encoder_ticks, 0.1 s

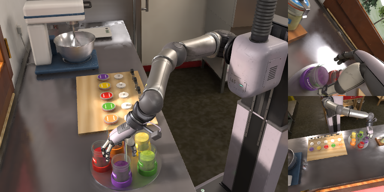R joints 99 -3 74 46 -108 -72 74, 662 53 983, 0 0 -100, 94 -34 0, 69, tips 13 -2 105, 20 80 106, 5 80 105, -8 34 55. Torso joints 769. Base. Camera 964 690 1658, -44 -72 -55, -85 52 0
3175,2020,2892,2575,820,1228,2894,69,13,-2,105,20,80,106,5,80,105,-8,34,55,769,0,0,2048

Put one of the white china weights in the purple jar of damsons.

3179,2018,2893,2573,825,1225,2890,69,12,-2,105,20,80,106,5,80,105,-8,34,56,769,0,0,2048
